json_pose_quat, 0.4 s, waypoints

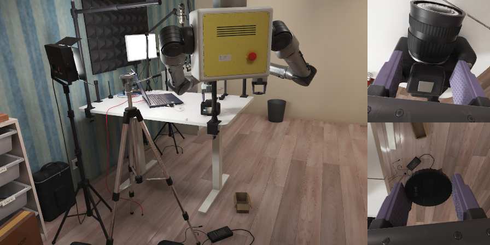R 516 -376 877, 0 0 -100, -35 -94 0, 58. L 560 -53 843, 0 0 -100, -32 -95 0, 66. Base. Camera -1136 372 1288, 94 -14 -33, -16 -99 -4
{"right": {"position": [0.516, -0.376, 0.877], "rotation": [0.001, 0.984, -0.177, 0.000], "gripper": 0.058}, "left": {"position": [0.560, -0.053, 0.843], "rotation": [0.000, 0.986, -0.165, 0.000], "gripper": 0.066}, "base": [0.000, 0.000, 0.000]}

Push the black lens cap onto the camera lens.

{"right": {"gripper": 0.048}, "left": {"position": [0.559, -0.053, 0.838], "rotation": [0.001, 0.986, -0.165, 0.000], "gripper": 0.026}}
